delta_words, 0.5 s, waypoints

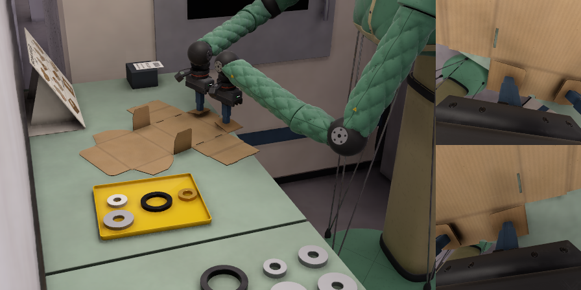R -60 848 1911, 0 100 0, -67 0 74, 0. L 36 848 1802, 0 100 0, -67 0 74, 0. Base. Camera 875, 0 47 88, 100 -1 0

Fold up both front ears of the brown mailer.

R left 45 up 48 away 53 tipright 1 open 1 L right 44 up 48 near 53 tipaway 0 open 15 B500500500
